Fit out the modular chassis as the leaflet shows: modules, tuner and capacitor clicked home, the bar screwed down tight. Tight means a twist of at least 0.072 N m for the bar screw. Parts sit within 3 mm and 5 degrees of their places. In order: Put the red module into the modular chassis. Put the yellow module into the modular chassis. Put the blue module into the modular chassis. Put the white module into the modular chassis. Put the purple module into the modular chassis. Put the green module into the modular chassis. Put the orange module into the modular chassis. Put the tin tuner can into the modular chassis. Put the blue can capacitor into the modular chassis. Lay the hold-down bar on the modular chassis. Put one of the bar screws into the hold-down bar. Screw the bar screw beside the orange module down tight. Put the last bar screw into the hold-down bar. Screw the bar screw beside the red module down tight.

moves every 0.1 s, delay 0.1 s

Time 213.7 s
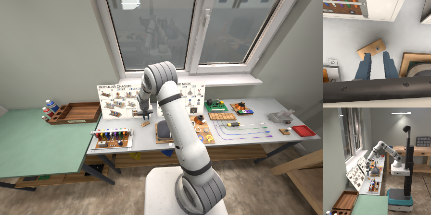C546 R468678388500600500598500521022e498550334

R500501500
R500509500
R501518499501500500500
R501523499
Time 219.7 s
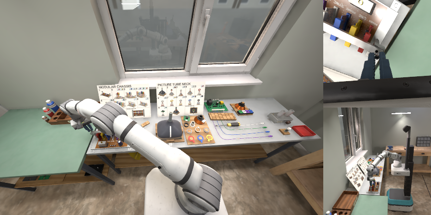C546 R376666353500600500419500441008e454578311

hold
hold
R500501500
R500502500
R500504500
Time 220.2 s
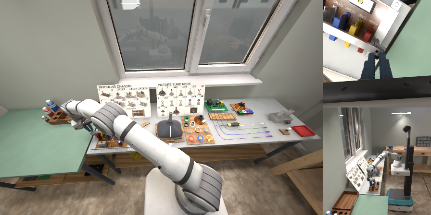C546 R376667354500600500419500441008e453578311

R500505500
R500505500
R500504500
R500504500
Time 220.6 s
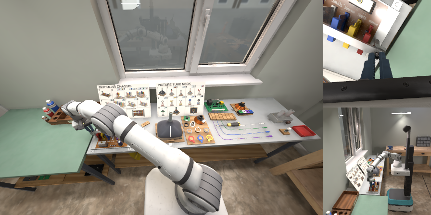C546 R376669354500600500419500441008e453579312

R500504500
R501504500
hold
hold
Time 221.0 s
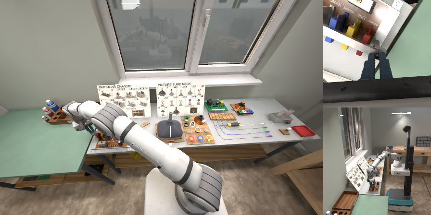C546 R376670354500600500419500441008e453579312

R500500500
hold
R500500500501499500510
R500500500501499500507
R500499500500500500500
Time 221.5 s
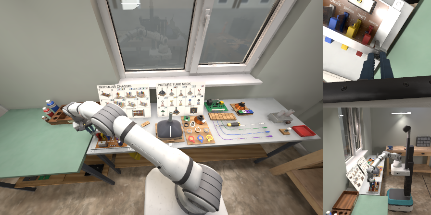C546 R376671354500600501420500440018e453579312

hold
R500500500
R500501499
R500502500
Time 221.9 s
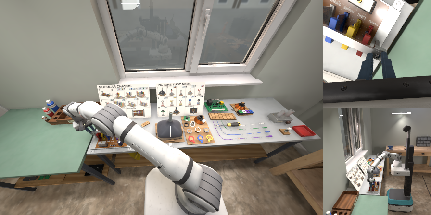C546 R376671354500600500420500441015e453579312

R500502500
R500502500
R500502500
R500503500
R500500500
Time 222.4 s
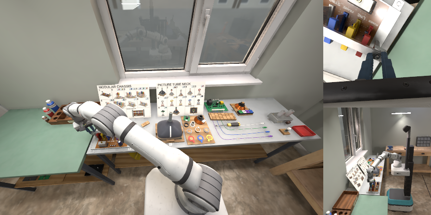C546 R376671354500600500420500440015e453580312

hold
hold
hold
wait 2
R500500500500504500485
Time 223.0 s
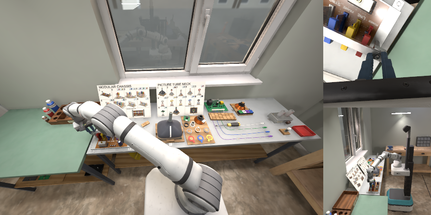C546 R376671354500600500420500440015e453580312

R500500500500522500500
R500500500500542500500
R500500499500554500500
R500500499500557501500
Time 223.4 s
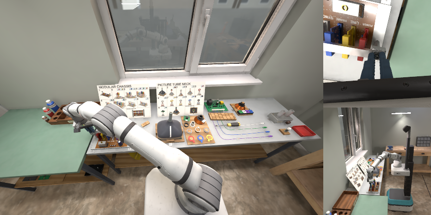C546 R376671354500600500401500485008e453580312

R500500499500557501500
R500500499500557501500
R499500499499556501500
R499500499499556501500
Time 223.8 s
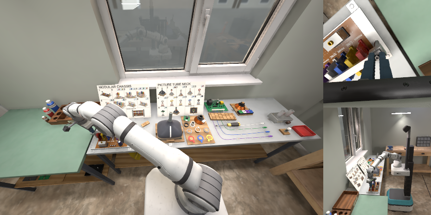C546 R376671354500600501421500561008e453580312

R499500500500557501500
R499500500500557501500
R499500500500557501500
R498500500500557501500
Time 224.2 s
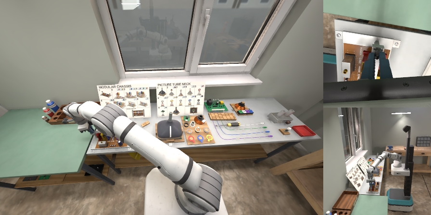C546 R376671353501600500488500599008e453580312

R498500500500557501500
R498500501500557501500
R498500501500557501500
R499500501500556501500
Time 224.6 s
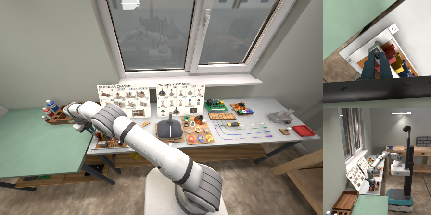C546 R376671353501600500563500577008e452580312

R499500501501556501500
R499500502501557501500
R499500502500557501500
R499500502500557501500
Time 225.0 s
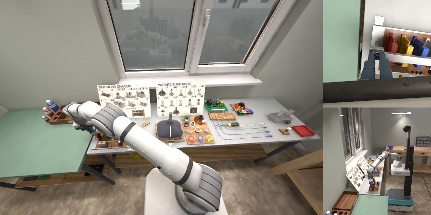C546 R376671353500600500600500509008e453580312

R500500502500557501500
R500500502501557501500
R500500502500557500500
R500500502500557500500
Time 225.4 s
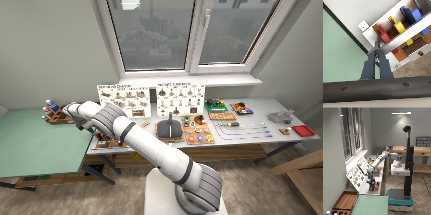C546 R376671353500600500576500435008e452580312

R500500501500557501500
R501500501501556501500
R501500501501556500500
R501500501500553500500
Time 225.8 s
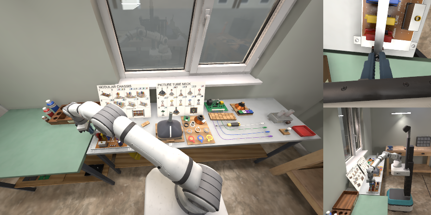C546 R376671353500600500506500400008e453580312

R501500501500535500500
hold
R501500500500503500500
hold
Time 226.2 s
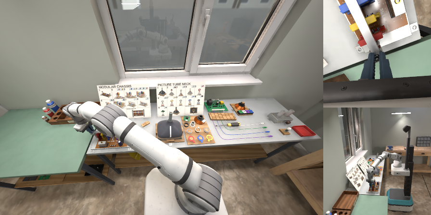C546 R376671353500600500475500403008e453580312

hold
R501500500501476500510
R501500500501453500507
R501500500500441499500
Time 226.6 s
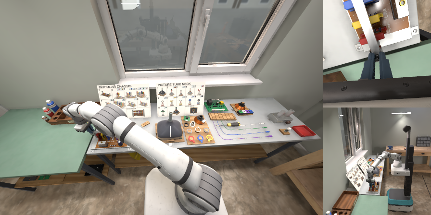C546 R376671353500600501505501400014e453579312

R500500500500441499500
R499500500500441500500
R500500500500441500500
R501500501500441499500
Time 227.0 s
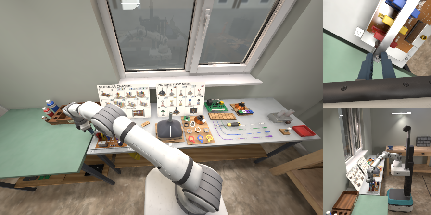C546 R376671353500600500577500437015e453580312

R500500500501441499500
R500500500500441500500
R500500500500441500500
R500500501500442499500
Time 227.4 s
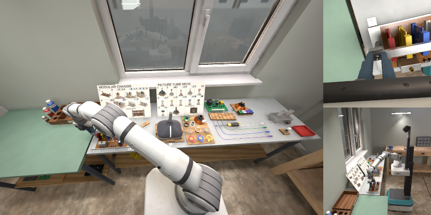C546 R376671354500600500599500514015e453580312

R500500500501442499500
R500500500500441500500
R500500499500441500500
R500500500500441499500
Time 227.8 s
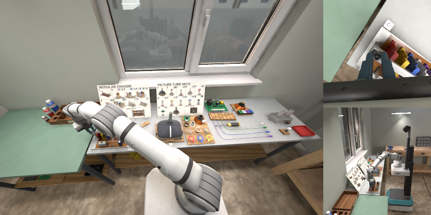C546 R376671354500600500556500583015e453580312

R500500500501441499500
R500500500500441500500
R501500500500442500500
R500500500500442499500
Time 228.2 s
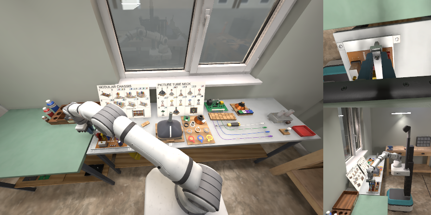C546 R376671353500600500477500597015e453580312

R500500500501441499500
R500500500501441500500
R501500500500441500500
R500500501500441499500
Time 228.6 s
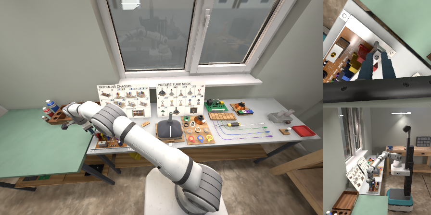C546 R376671354500600500413500549015e453580312

R500500500500441499500
R500500500500442500500
R500500500500442500500
R500500500500441500500
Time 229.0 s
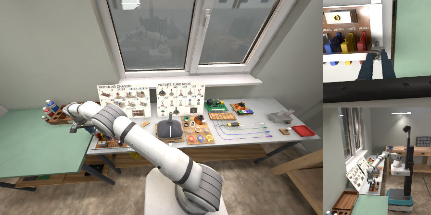C546 R376671354500600500405500469015e453580312

R500500500500445500500
R500500500500464500500
hold
hold
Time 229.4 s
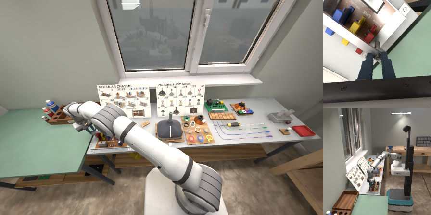C546 R376671354500600500433500425015e453580312

hold
R500500500500523500485
R500500500500546500500
R500500500500558500500
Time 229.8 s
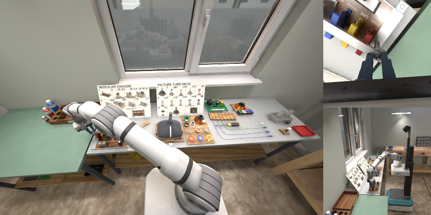C546 R376671354500600500414500449009e453580312

R500500500500559501500
R500500500500559501500
R500500500500559500500
R500500500500558500500
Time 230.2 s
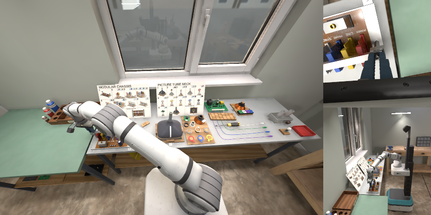C546 R376671354500600500404500529008e453580312

R499500500500558501500
R499500500500559501500
R499500500500559501500
R499500500500559501500
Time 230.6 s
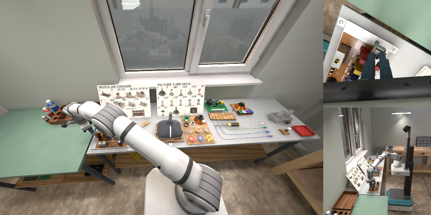C546 R376671354500600500456500590008e453580312

R499500500500559501500
R499500500500559501500
R499500501500559501500
R499500501500559501500
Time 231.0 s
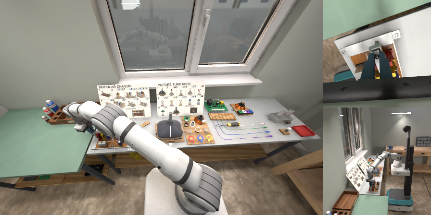C546 R376671353501600500537500593008e453580312

R499500501500559501500
R499500501501559501500
R499500501501559501500
R499500502500559501500
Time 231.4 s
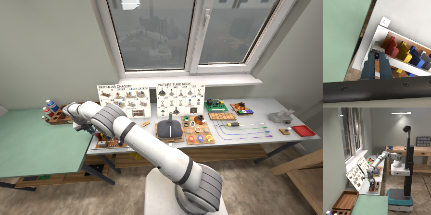C546 R376671353500600500594499535008e453580312

R499500502500559501500
R500500502500558501500
R500500502500558501500
R500500502500559501500
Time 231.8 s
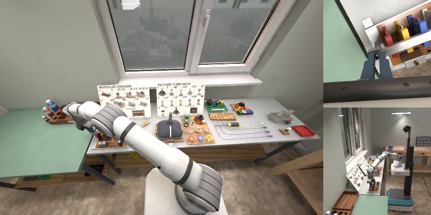C546 R376671353500600500590500455008e453580312

R500500502500559500500
R500500501501559500500
R500500501501559500500
R501500501500559501500
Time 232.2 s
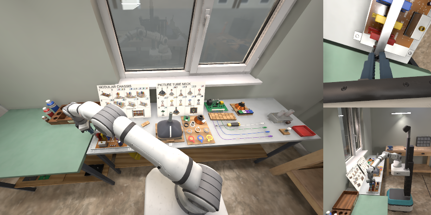C546 R376671353501600500527500404008e452580312

R501500501500555501500
R501500501500536500500
hold
hold
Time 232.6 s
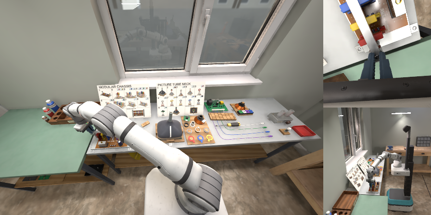C546 R376671353500600500475500403008e453580312

hold
R501500500501477500510
R501500500501454500507
R501500500500442499500
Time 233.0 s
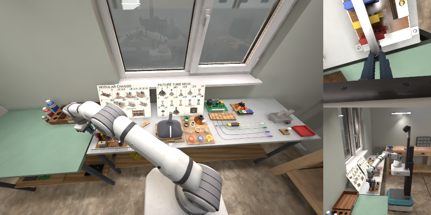C546 R376671353500600501504501400014e453579312

R500500500500440499500
R499500500500440499500
R500500500501441500500
R500500500500442500500
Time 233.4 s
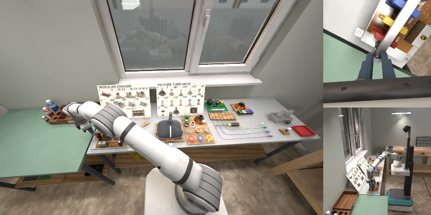C546 R376671353500600500577500436015e453580312

R501500500500442499500
R500500500500441499500
R500500500500441500500
R500500500500441500500
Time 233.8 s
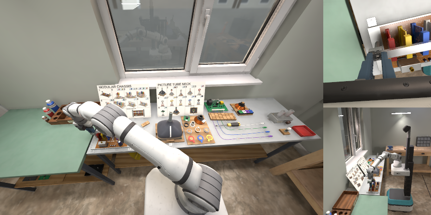C546 R376671353500600500599500514015e453580312

R500500501500441499500
R500500500501441499500
R500500500500442500500
R501500499500442500500
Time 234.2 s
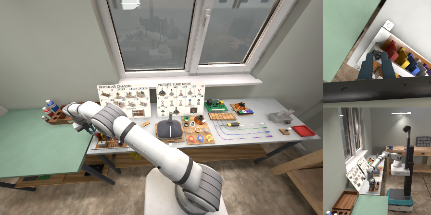C546 R376671354500600500557500582015e453580312

R500500500500441499500
R500500500501441499500
R500500500501441500500
R500500500500441500500
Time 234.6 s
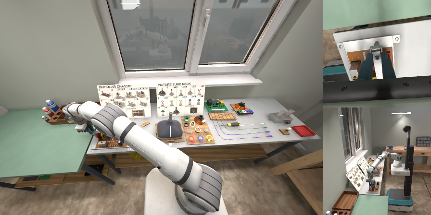C546 R376671353500600501478499597015e453579312

R500500500500441499500
R500500500500442499500
R500500500500442500500
R500500500500441500500
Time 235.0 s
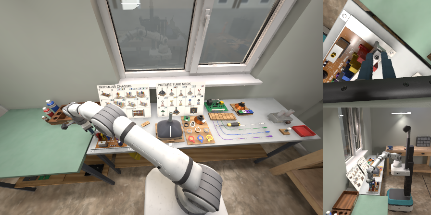C546 R376671353500600500413500550015e453580312

R500500500501441500500
R500500500501441500500
R501500501500441499500
R500500501500442499500
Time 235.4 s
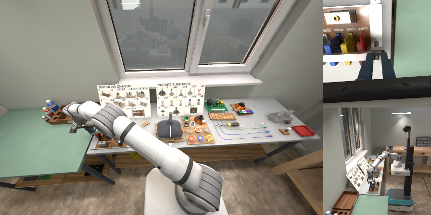C546 R376671354500600500405500469015e453580312

R500500500500445500500
R500500499500464500500
hold
R500500500500498500500
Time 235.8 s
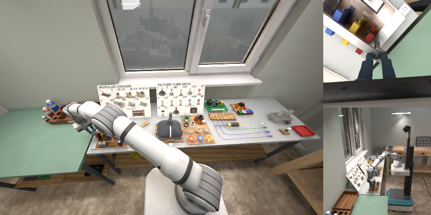C546 R376671354500600500433500426015e453580312

hold
hold
R500500500500523500485
R500500500500546500500
R500500500500558501500
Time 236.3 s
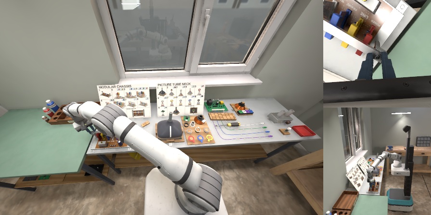C546 R376671354500600500414500449011e453580312

R500500500500559501500
R500500500500559500500
R500500500500559500500
R500500500500558501500
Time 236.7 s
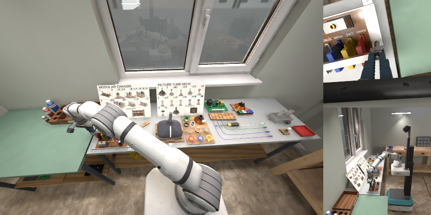C546 R376671354501600500404500529008e453580312

R499500500500558501500
R499500500500559501500
R499500500500559501500
R499500500500559501500
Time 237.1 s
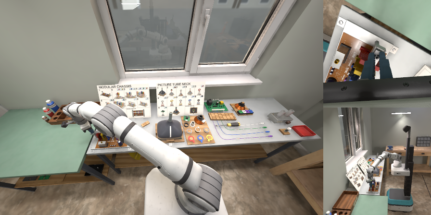C546 R376671353500600500457500590008e453580312

R499500500500559501500
R499500500500559501500
R499500501500558501500
R499500501500558501500
